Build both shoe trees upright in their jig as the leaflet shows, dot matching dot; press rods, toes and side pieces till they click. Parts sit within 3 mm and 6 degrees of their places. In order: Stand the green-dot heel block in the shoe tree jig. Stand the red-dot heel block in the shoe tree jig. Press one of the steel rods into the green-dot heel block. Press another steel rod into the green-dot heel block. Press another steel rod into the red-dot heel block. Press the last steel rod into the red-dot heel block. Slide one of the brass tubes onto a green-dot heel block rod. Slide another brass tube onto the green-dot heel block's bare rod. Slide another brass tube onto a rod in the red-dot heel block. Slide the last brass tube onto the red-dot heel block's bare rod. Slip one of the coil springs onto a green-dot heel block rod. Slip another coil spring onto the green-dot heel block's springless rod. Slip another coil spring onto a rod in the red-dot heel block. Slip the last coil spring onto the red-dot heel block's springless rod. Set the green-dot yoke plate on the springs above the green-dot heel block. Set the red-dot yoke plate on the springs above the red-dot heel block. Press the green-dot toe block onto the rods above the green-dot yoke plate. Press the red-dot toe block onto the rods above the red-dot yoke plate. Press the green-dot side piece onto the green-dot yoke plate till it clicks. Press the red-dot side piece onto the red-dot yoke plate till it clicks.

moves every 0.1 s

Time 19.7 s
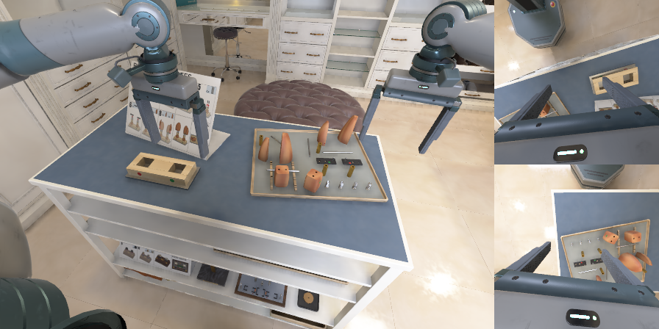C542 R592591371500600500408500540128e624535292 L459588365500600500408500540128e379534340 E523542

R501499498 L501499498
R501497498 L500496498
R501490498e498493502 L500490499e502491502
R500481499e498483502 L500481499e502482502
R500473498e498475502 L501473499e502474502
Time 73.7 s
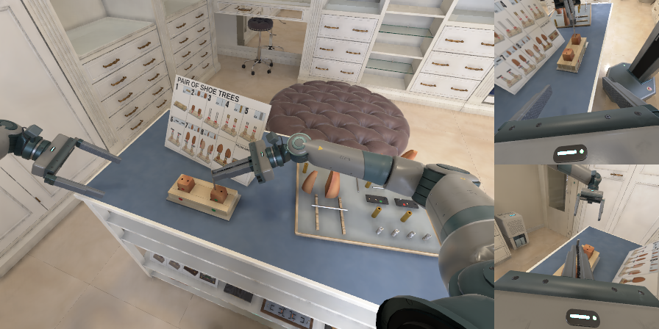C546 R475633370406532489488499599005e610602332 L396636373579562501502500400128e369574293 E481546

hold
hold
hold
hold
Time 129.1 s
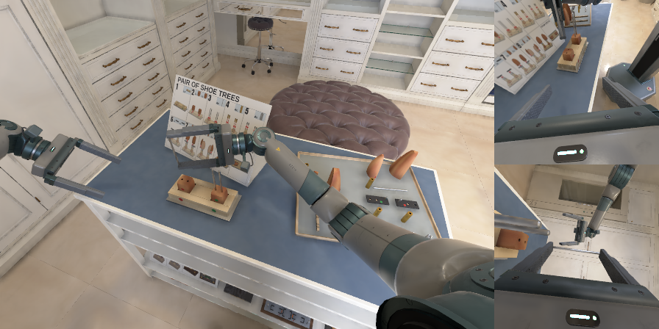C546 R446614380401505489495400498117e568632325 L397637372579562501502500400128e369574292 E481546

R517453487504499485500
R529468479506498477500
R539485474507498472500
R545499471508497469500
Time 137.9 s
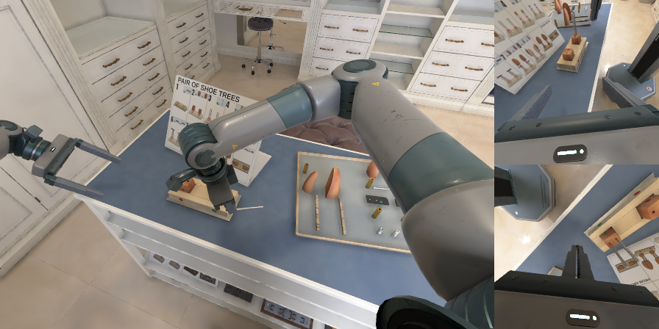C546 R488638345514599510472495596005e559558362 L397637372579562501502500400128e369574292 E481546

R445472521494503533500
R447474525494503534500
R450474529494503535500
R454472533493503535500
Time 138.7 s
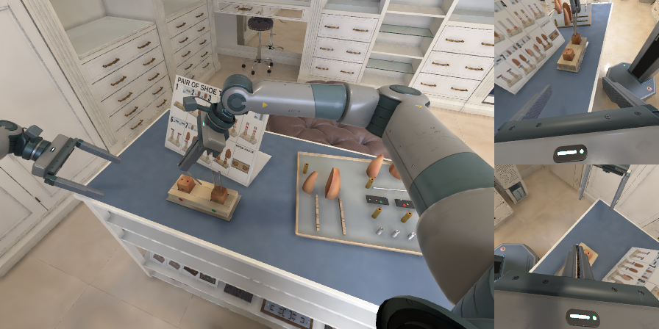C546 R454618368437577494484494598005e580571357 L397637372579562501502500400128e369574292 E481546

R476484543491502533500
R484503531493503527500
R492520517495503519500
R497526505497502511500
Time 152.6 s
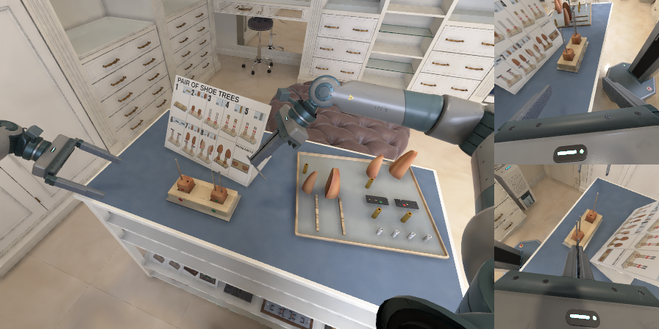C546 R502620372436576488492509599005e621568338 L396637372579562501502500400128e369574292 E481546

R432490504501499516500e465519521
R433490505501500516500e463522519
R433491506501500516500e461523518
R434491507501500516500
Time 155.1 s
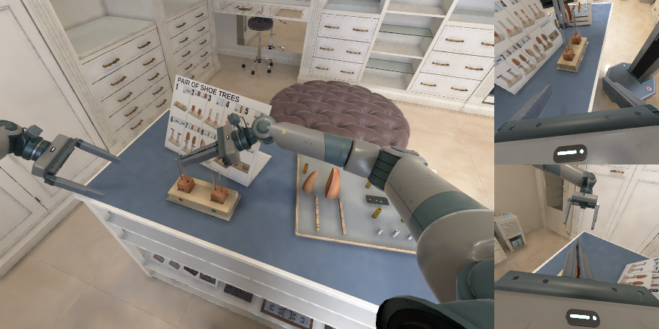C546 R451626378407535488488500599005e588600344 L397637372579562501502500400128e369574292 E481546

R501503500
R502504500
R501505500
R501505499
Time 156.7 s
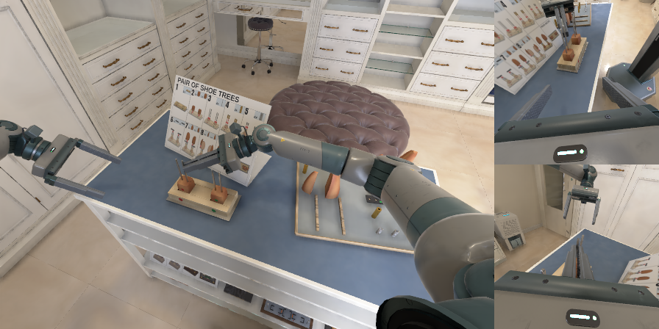C546 R451633379407534488488500599005e587605342 L396637372579562501502500400128e368574292 E481546

R500511499
R500513499
R500500500500500500500
R501500499500500498500
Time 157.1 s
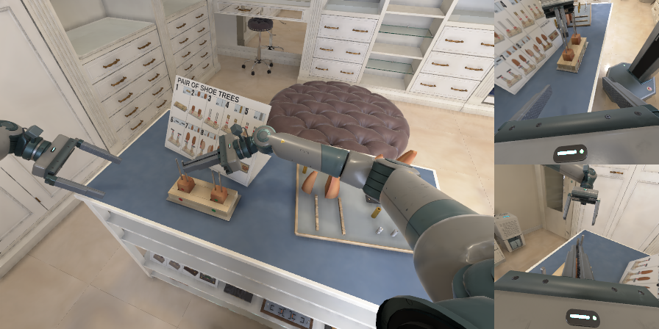C546 R451634379406532488488500599005e586607342 L396637373579562501502500400128e369575293 E481546

hold
hold
hold
hold
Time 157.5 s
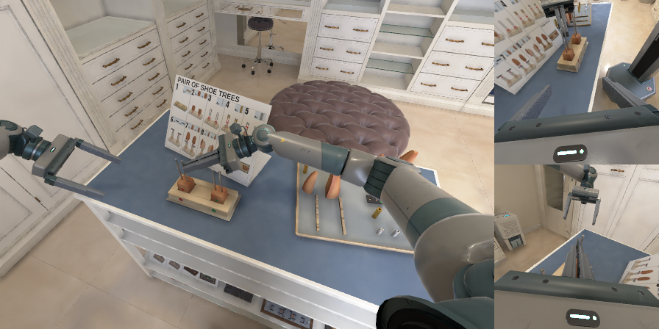C546 R451634379407534488487500599005e587606342 L397637372579562501502500400128e369574292 E481546

hold
R501500499500500499516
R501501499501501498500
hold
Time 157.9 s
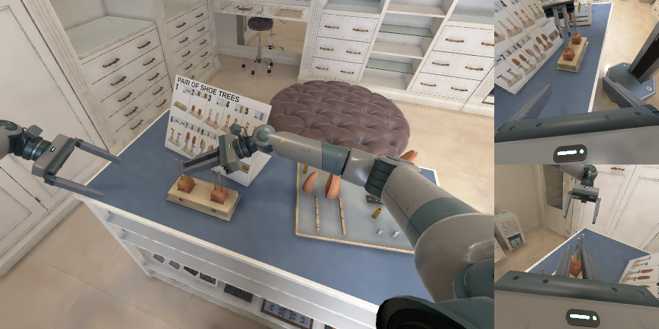C546 R452634379407535489488500599021e587605342 L397637372579562501502500400128e369574292 E481546

hold
hold
R500492499
R501482499
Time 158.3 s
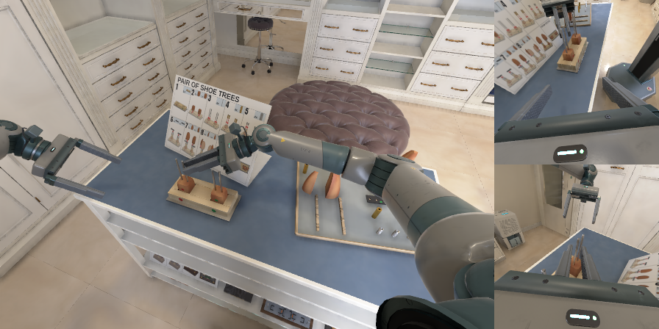C546 R452633379407536489488500599021e588604342 L397637372579562501502500400128e369574292 E481546

R506470499500500498500
R516460499499500495500
R531465499498501489500
R548479499498502484500
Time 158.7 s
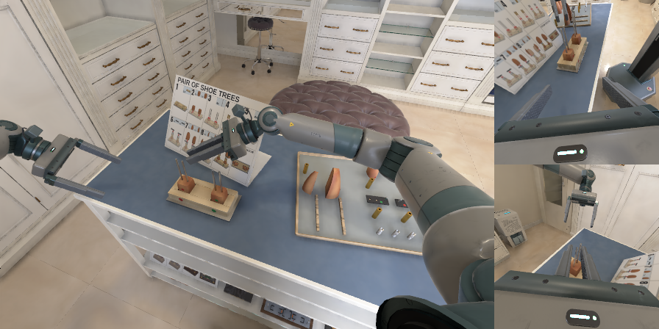C546 R459621379410543490490502599021e593594345 L397637372579562501502500400128e369574292 E481546

R560496499498503480500
R565507499498503479512
R567513501498503478500
R567516503498503478500
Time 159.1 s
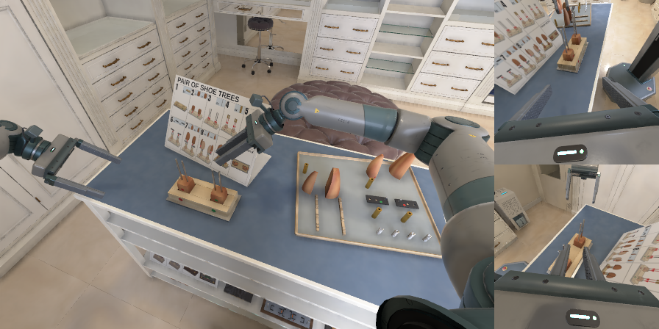C546 R479623379422562492494506600033e607580344 L396637372579562501502500400128e368574292 E481546

R567516506498504477500e521472495
R566516509498504477500e517474496
R566515512498504477500e513477497
R566515515499505477500
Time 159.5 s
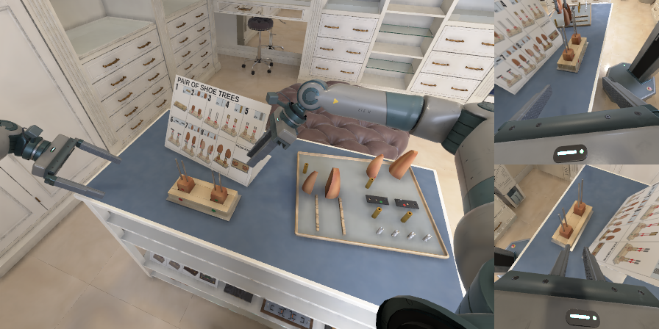C546 R505629382444583494503509600033e615570342 L396637372579562501502500400128e368574292 E481546

R565514517499505477500
R565514519500505477500
R564514522500505477500
R563513525501506477500
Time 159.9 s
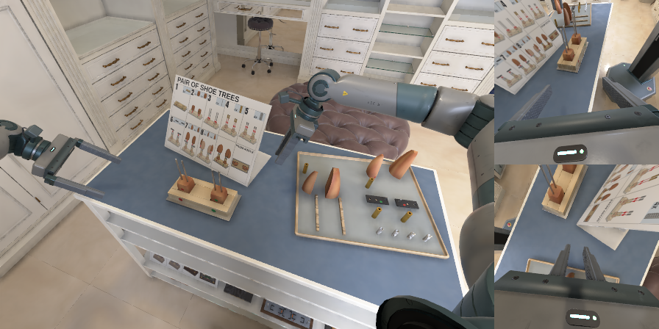C546 R529635390468595497512508599033e618565340 L396637372579562501502500400128e368574292 E481546

R562513527501506478500
R561512528502506478500e492491507
R556515527501505479500
R548519523501504482500
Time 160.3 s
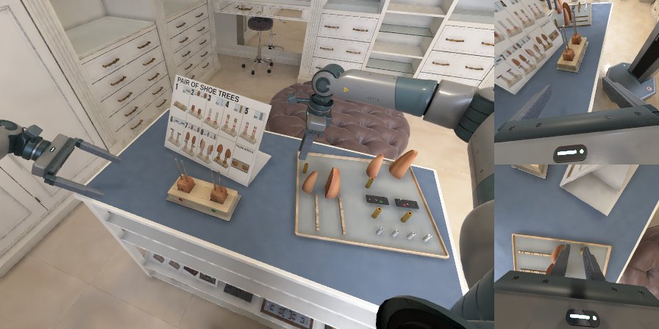C546 R550640400493600499520502598033e617562342 L396637372579562501502500400128e368574292 E481546

R533521516501503487500
R517520508
R505515502
R501509499
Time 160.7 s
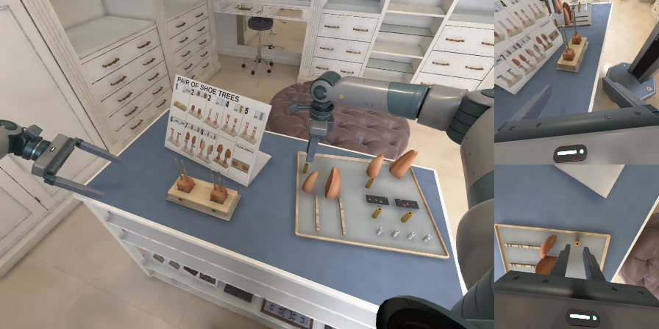C546 R557646403502600500523500597033e615564343 L396637372579562501502500400128e368574291 E481546

hold
hold
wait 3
R499499499
R498499499
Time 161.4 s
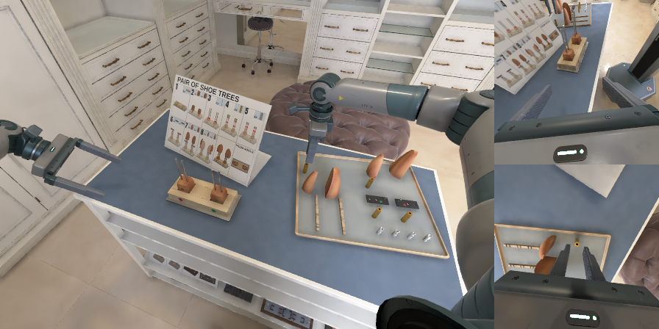C546 R557647403502600500522500597033e615564343 L396637372579562501502500400128e368574292 E481546

hold
hold
hold
R499506499
R499515499
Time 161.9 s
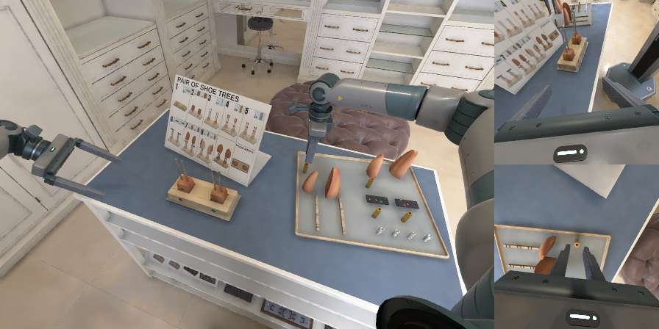C546 R556648403502600500522500597033e614564343 L396637372579562501502500400128e368574292 E481546

R498525499
R499530499500500501500
R499528499
R500521499
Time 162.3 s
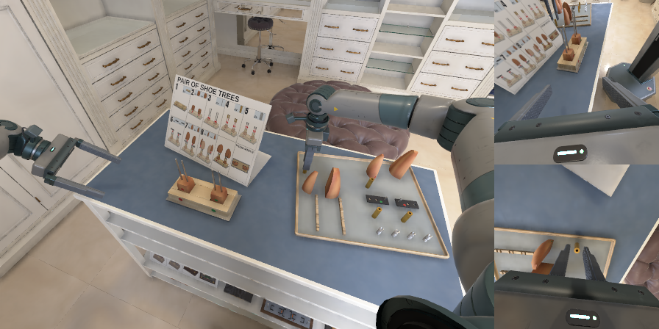C546 R556658403501600499522500597033e613569343 L396637372579562501502500400128e368574291 E481546

R500511499
hold
hold
hold
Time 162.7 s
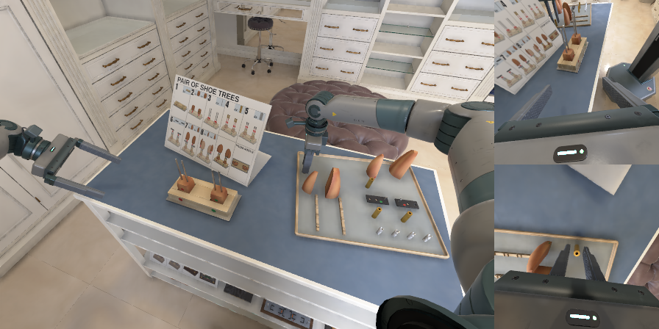C546 R556661403501600500522500597033e612570343 L396637372579562501502500400128e368574292 E481546

R500499499500500500474
hold
hold
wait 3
R499489499
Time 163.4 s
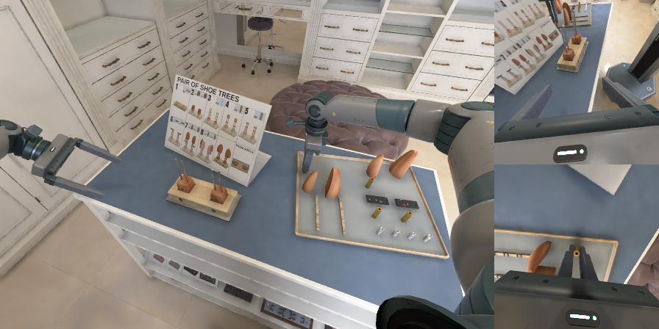C546 R556661403501600500522500597014e612570344 L396637372579562501502500400128e368574292 E481546

R498478498
R492463495
R484455490500501500500
R471454485500502500500e492480508
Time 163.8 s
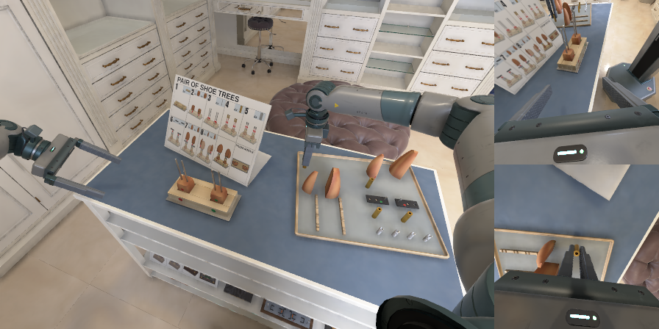C546 R553650402501600500523500597014e613566343 L396637372579562501502500400128e368574291 E481546

R460459480e484484512
R452467476500502499500e477489515
R449473474500503500500e475494515
R448476473500503500500e472493516
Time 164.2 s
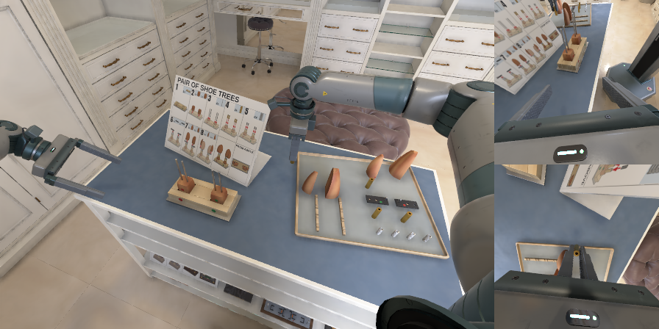C546 R538638395502600501526499597014e608562348 L396637372579562501502500400128e369574292 E481546

R448477473499503500500
R448476473499503500500
R447476472
R447476473500502501500
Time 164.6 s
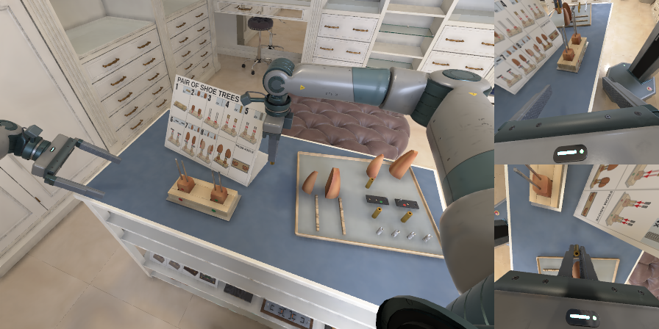C546 R521631387502600500529500596014e597559353 L396637372579562501502500400128e368574292 E481546

R448477473500503500500
R448477473500503500500
R448477473500503500500
R449478473500502501500
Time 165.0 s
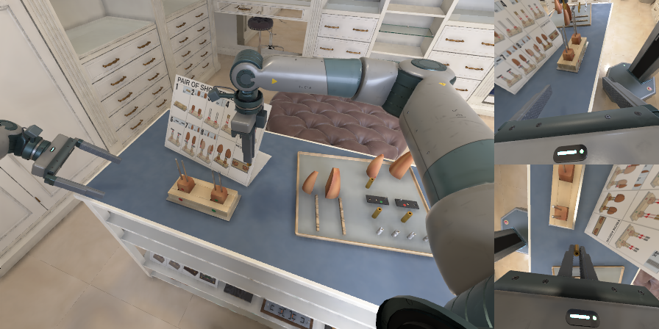C546 R500622376502600500533499595014e582556358 L397637372579562501502500400128e368574291 E481546

R452480475500502501500
R459484478500502501500
R468489483500502500500
R478496488
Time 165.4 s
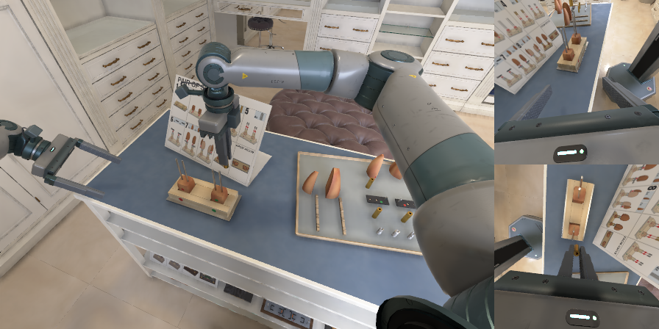C546 R484616369501600500535499594014e568553361 L397637372579562501502500400128e369574292 E481546

R487502492e485498502
R494504495500501501500e492500501 Le507501506
hold
hold
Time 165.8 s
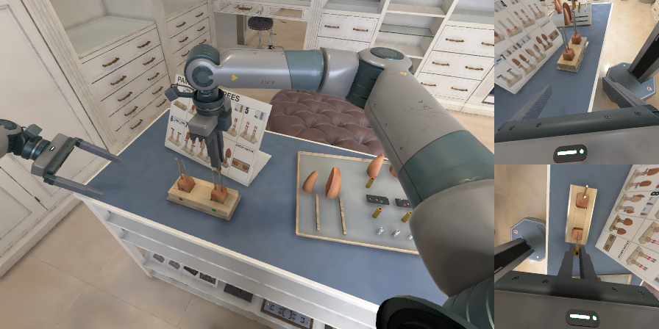C546 R480617367501600500536500593014e565553362 L397637372579562501502500400128e369574291 E481546

hold
hold
hold
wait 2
R502499500
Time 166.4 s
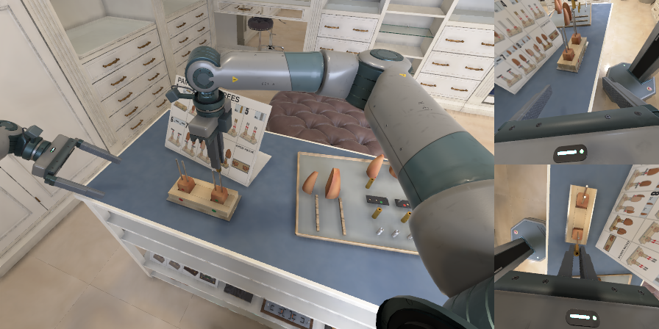C546 R480617367501600500536500593014e565553362 L397637372579562501502500400128e369574292 E481546

R503500500
hold
hold
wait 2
R500500499
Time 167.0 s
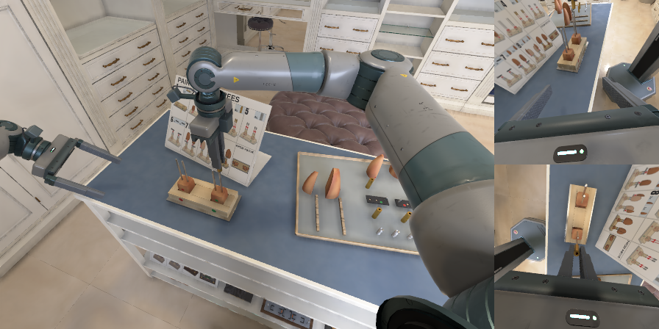C546 R481617367501600500536500593014e565553362 L397637372579562501502500400128e369574292 E481546

R499501500499500500500
R500503501
R500504501
R501504500
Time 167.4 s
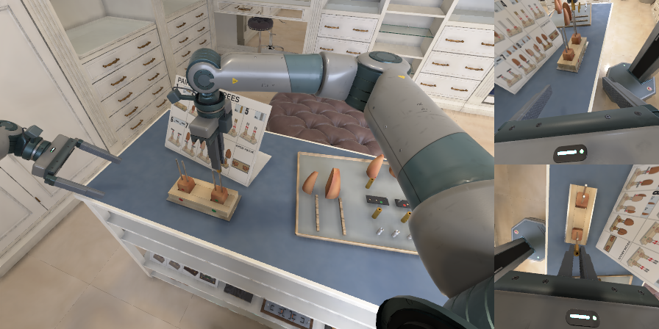C546 R480619368501600499536501593014e565554362 L397637372579562501502500400128e369574292 E481546

R501504499500500500500
R501504499
R501503499
R501502499
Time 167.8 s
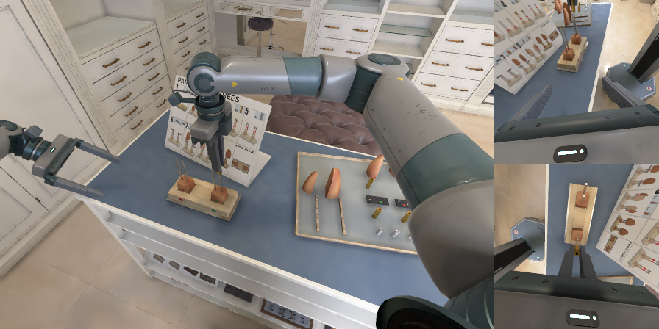C546 R480621368501600499536501593014e565555362 L397637372579562501502500400128e369574292 E481546

hold
hold
hold
R501506499
R501514499
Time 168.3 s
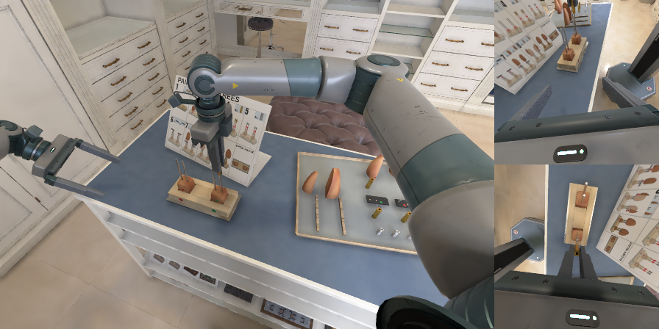C546 R480621368501600499536501593014e565556362 L397637372579562501502500400128e369574292 E481546

R501523499
R500528499
R501531499
R501532499
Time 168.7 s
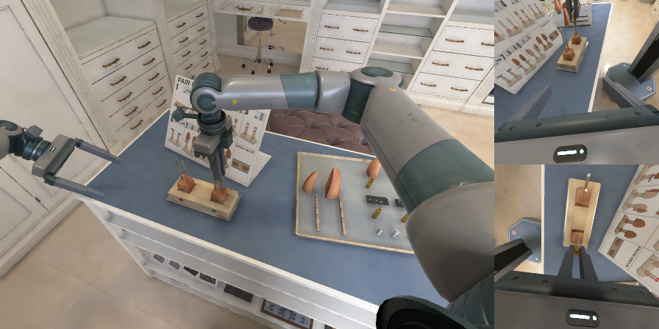C546 R480631368501600499536501593014e564561361 L397637372579562501502500400128e369574292 E481546

R501531499
R501527499
R501521499
R501515499
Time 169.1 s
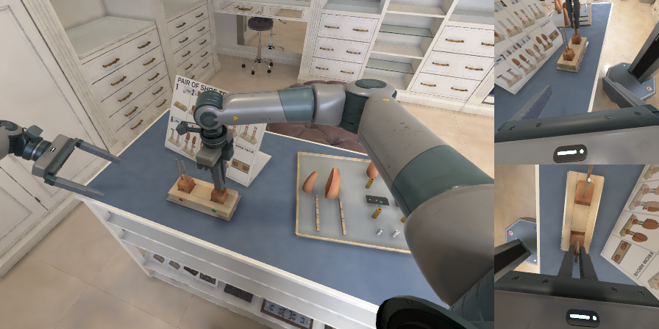C546 R480642368501600499536501593014e564567360 L397637372579562501502500400128e369574291 E481546

R501508499
R500503499500500500512
hold
hold
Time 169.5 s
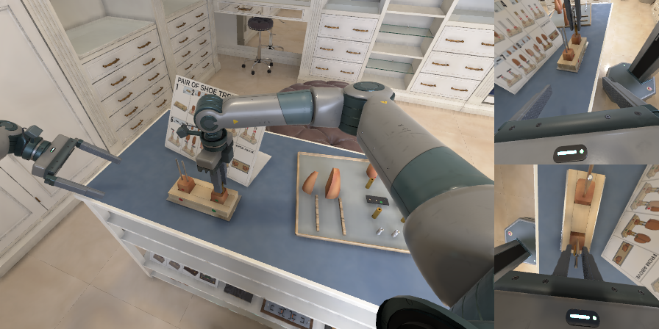C546 R480644368501600499536501593026e564569360 L397637372579562501502500400128e369574292 E481546

R501499499
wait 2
R502489499
R505479498
R516470494
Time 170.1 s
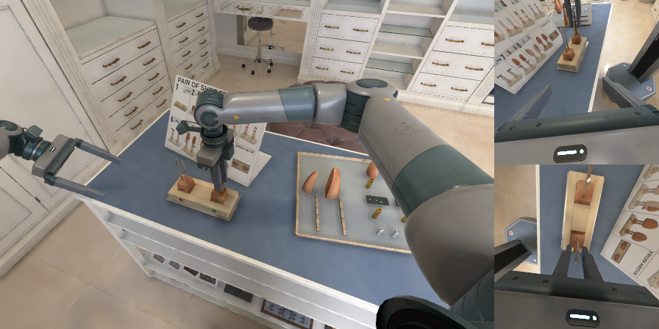C546 R481640367501600499536501593026e565567360 L397637372579562501502500400128e369574291 E481546

R530469490
R545478485500501500500
R555490482500502500500
R560501481
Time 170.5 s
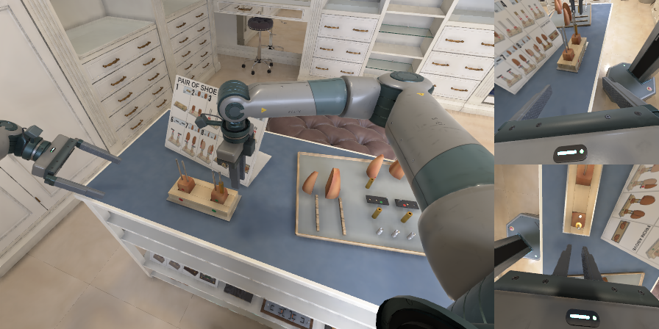C546 R497633362501600500538500593026e579563359 L397637372579562501502500400128e369574292 E481546

R561505481499502499500
R560506482499502499500e556499481
R561507483499502499507
R561507485500502500500
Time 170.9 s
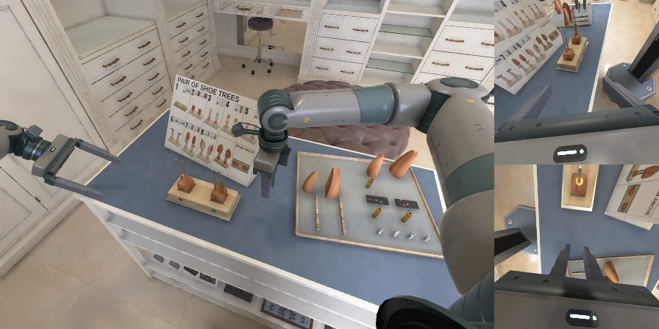C546 R518635356501600499540500592033e600562352 L397637372579562501502500400128e369574292 E481546

R561506486
R562506488500501500500
R562506490499502499500
R562507492
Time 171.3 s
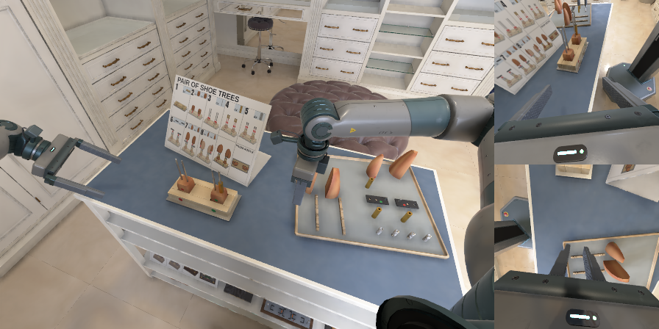C546 R540638352501600499541500591033e621562339 L396637372579562501502500400128e368574292 E481546

R561507494500502499500e548493458
R561506496e545490456
R561506497500502500500
R562506498500502500500
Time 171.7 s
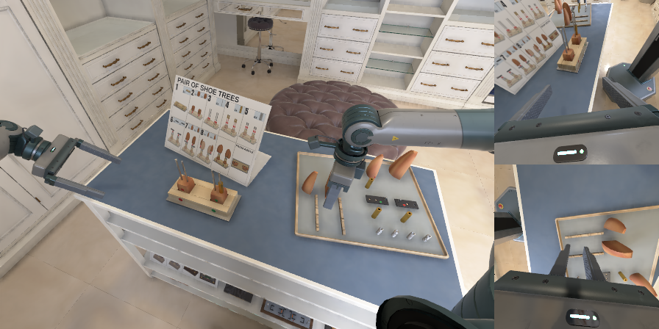C546 R563641351501600499543500590033e638559322 L396637372579562501502500400128e368574292 E481546

R562506500
R562506502501502500500
R561506504
R559506504500502499500
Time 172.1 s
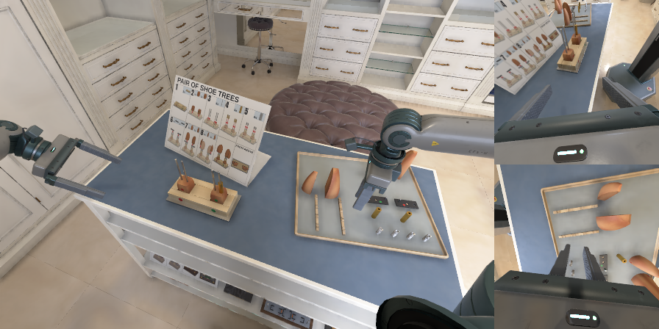C546 R585643352500600500545500589033e650556304 L396637372579562501502500400128e368574292 E481546

R556505504
R548505504500501499500
R537505503501501500500
R525505502
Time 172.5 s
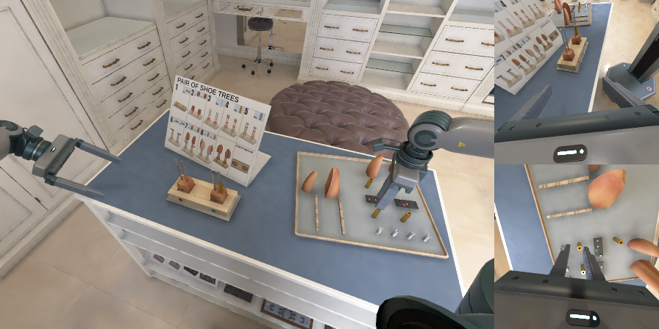C546 R600645354501600499546500589033e655553293 L396637372579562501502500400128e368575292 E481546

R516505501
R509504500
R503502499
hold
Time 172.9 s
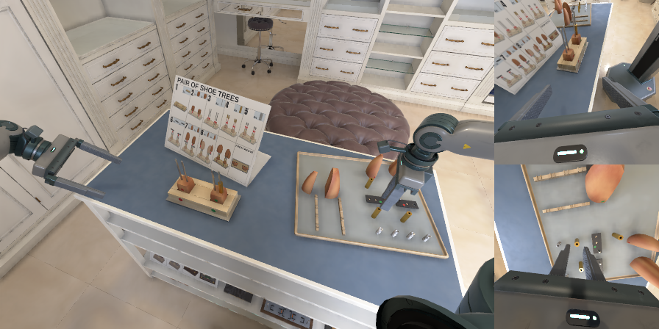C546 R605647354500600500547500589033e656552291 L396637372579562501502500400128e369575292 E481546

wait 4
R498499498
hold
hold
R499498499
hold
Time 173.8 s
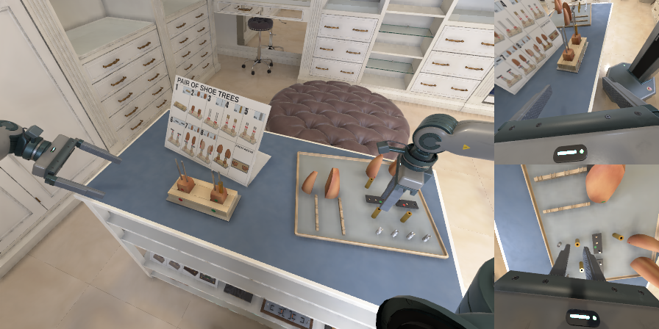C546 R604647354501600500547500588033e656552291 L396637372579562501502500400128e369574292 E481546

hold
R499507500
R498516500
R499526500
